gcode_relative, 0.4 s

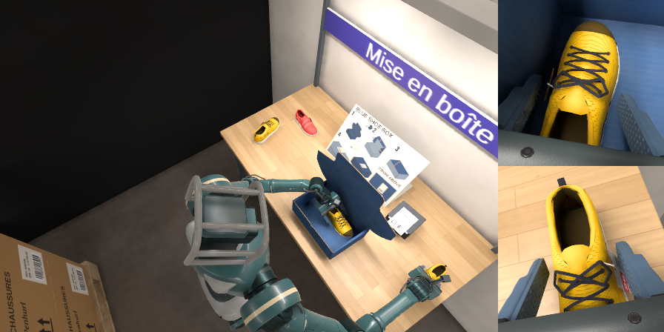R 675 -413 37, 69 0 -72, -1 -100 -2, 70. L 521 -20 39, 18 -64 -75, -98 -3 -22, 78. Base. Camera 27 -309 1352, 19 49 -85, 86 -50 -10

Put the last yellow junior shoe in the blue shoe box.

T1 G91 G1 X-0.4 Y0.0 Z0.6 A0.0 B0.0 C-0.2 S43.4
